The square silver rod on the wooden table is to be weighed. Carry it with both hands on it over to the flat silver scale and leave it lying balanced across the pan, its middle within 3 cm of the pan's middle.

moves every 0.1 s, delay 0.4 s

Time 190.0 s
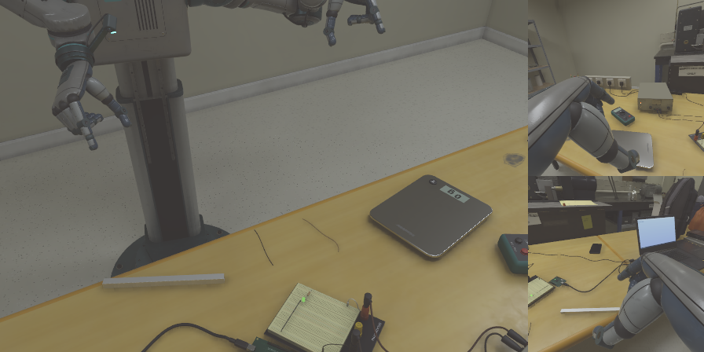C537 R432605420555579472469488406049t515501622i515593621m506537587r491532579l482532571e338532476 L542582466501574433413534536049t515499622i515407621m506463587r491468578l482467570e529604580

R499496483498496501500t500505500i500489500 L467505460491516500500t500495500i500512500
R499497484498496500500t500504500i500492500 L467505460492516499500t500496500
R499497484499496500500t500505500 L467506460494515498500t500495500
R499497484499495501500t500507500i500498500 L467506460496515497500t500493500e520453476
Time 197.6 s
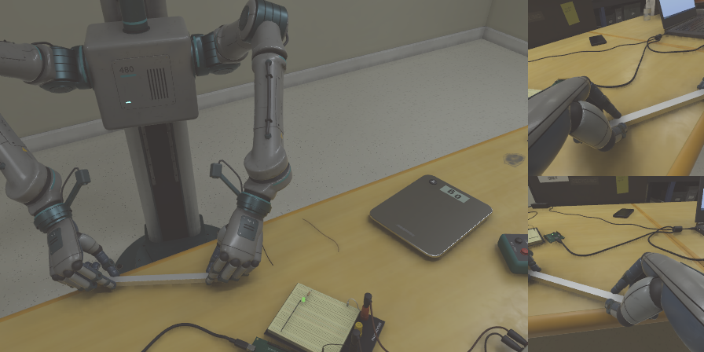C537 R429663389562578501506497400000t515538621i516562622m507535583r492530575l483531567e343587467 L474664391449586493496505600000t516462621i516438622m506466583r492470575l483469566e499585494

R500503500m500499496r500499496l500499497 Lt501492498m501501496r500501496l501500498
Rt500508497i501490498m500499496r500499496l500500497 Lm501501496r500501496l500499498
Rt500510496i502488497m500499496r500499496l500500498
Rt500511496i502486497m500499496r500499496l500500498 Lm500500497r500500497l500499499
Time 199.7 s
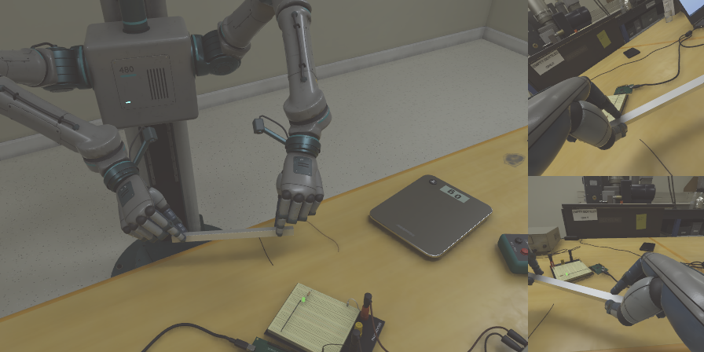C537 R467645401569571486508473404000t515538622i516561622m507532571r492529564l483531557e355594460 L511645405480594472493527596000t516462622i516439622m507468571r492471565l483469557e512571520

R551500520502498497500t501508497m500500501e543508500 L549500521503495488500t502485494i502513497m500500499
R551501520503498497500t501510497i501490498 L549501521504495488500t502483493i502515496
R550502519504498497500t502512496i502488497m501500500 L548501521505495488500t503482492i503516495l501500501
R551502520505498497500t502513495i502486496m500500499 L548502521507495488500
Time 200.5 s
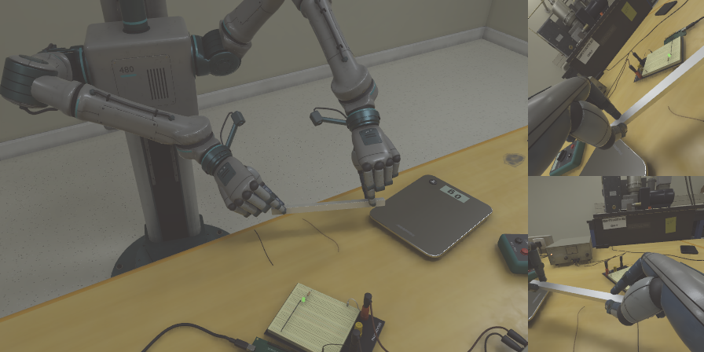C537 R512644418577564492512474404000t515538622i516561622m507532571r492529564l483531557e391601460 L555645423519595475490527596000t516461622i516439622m507468570r492471564l483469556e513569529

R538518515507499498500r499500498 L536518515509497491500e501510482
R525522511504500498500e524528514 L524522510506499494500e506512488
R513523506502500499500e512529506 L512524505503500497500e508511493
R505520502t502514495i502486496e504525501 L504521501e507509495
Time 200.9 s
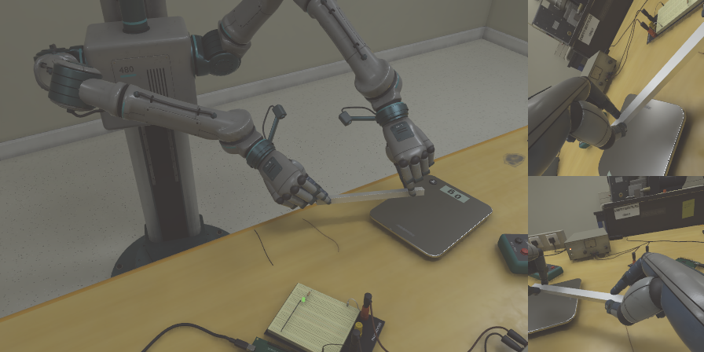C537 R533647427579562501514485402000t514538622i516561622m507532570r492529564l483531557e410609467 L577648433536593490487516598000t516461622i517439622m507468570r492471564l483469556e512571523

R501514499t501508497i501492498l501500500e501516500 L500514499500499499500e505505497
R500507500t501506498i500494498 L499507500t502488495i501511497
Rm500500501r500500499l500500501 L499502500500500500500t502493497i500506498
Lt502491497i500509498
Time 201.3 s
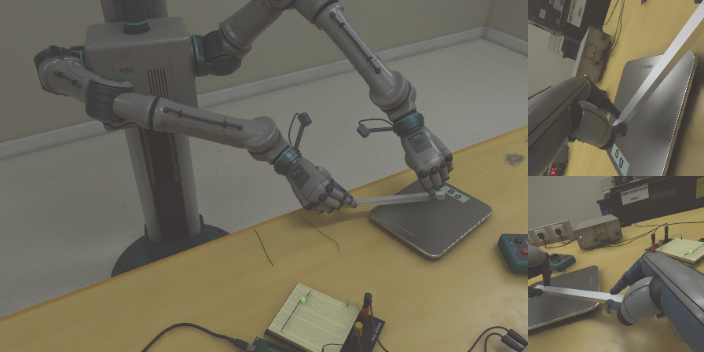C537 R543657431579560506514491401000t515538622i517560622m507532570r492529564l483531557e417621471 L586657437542591497486509599000t516461622i517439622m507468570r492471564l483469556e516575520

Rr500501499 Lt502489496i501511498
Rt501505499i501494499 L500501500t503487495i502514497
Rt500502500i500498500r500500499 Lt504485494i503516496
Rt500499500i500501500r500499500l500500499 Lt504483492i503517495
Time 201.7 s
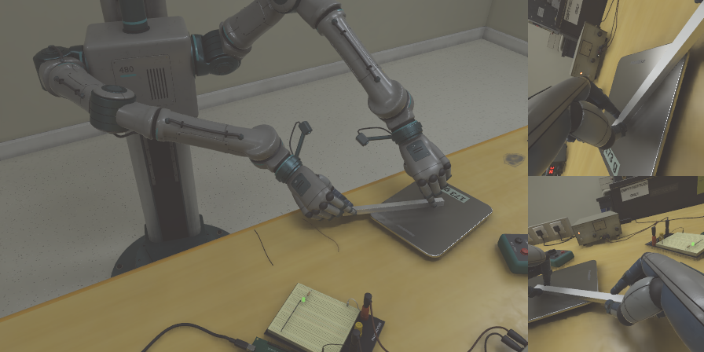C537 R543659431580560506514491401000t515538622i516561622m507532570r492529564l483531556e417623471 L586660437543590497486510599000t516461622i516438622m507468570r492471564l483469556e516576519

Rt500497500i500503500
Rt500495499i500505500
Rt500476499i499521501m500501503r500500504l500501504
Rt500474500i499524500m500502510r499502509l500500506
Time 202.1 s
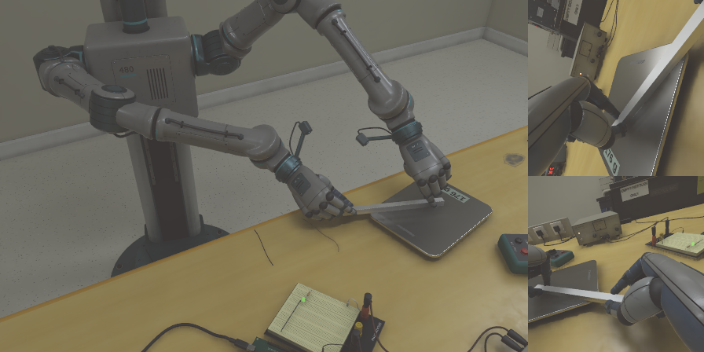C537 R543659431580560506514491401000t515537623i516562622m507532571r492529564l482531557e417622471 L586659437543590497486510599000t516461622i516439622m507468570r492471564l483469556e516576519

Rt500479500i499517500m500501507l500500507
Ri500505500m500501505r499502508l500501509
Rm500501506r500502506l500501509
Ri500499500r500501503l500501502
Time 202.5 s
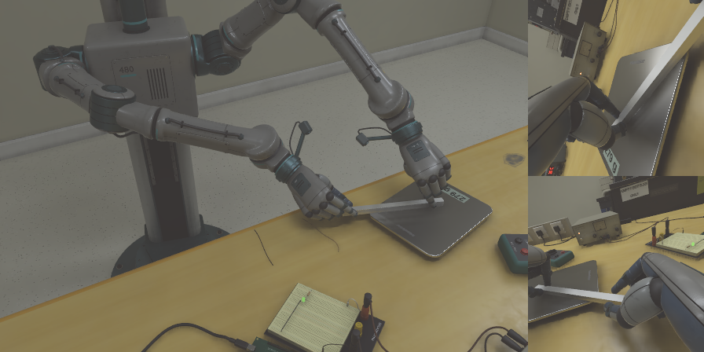C537 R543659431580560506514491401013t515525622i515574623m507533572r492528566l482531558e417622471 L586660437543590497486509599000t516460621i517438622m507468570r492471564l483469556e516576519

Rm500501505r500501502l500501502
Rm500501503r500500501l500501502
Rm499501502
R500498500m499501502
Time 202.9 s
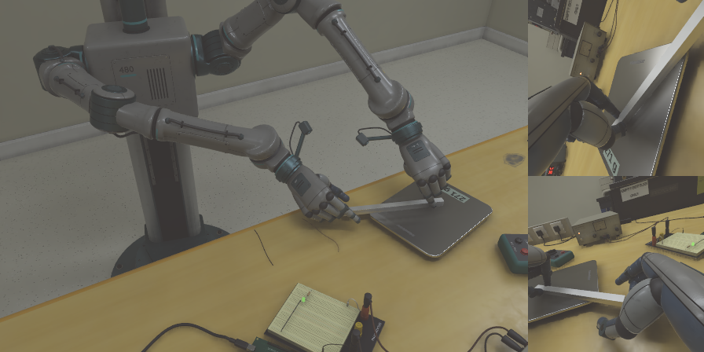C537 R543659431580560506514491401034t515510622i515585623m507534581r491531577l482532568e417622471 L586660437543590497486509599000t516460621i517438622m507468570r492471564l483469556e516576519

R499494500m500501502l500500501 L504498499
R497488500m500501501 L508496498
R493482500l500500501 L516497496t503489496i501512497
R489477501 L521499494t502494498i500507498
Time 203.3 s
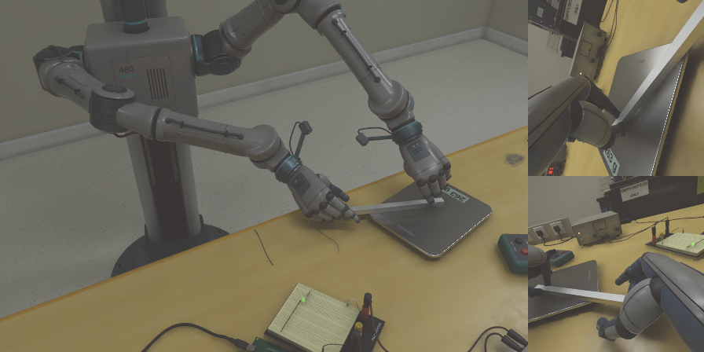C537 R543659431580560506514491401035t515510622i515585623m506535585r491531578l482533569e417622471 L586660437543590497486509599000t516460621i517438622m507468570r492471564l483469556e516576519

R483471504 L524499493t501493497i500508498
R478468506 L523499494t501490497i501510498
R472468508 L517501496t501488495i502512497
R469470510 L511503497t501486495i502514497
